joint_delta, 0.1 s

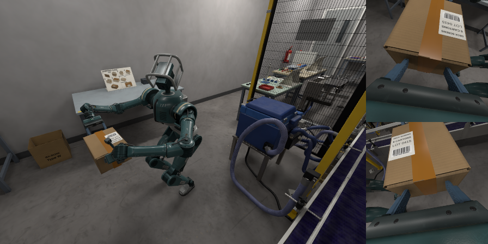R joints 63 39 -39 83 -76 89 -52, 529 -147 893, 1 75 -66, 100 -1 0, 90. L joints 89 49 -83 82 -49 70 -63, 530 150 892, 0 -75 -66, -100 1 0, 90. Torso joints 230. Base. Camera 669 884 1503, -57 -64 -51, -74 67 0

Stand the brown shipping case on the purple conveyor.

R496494502507506489502499 L498497503510505483508499 B502502507
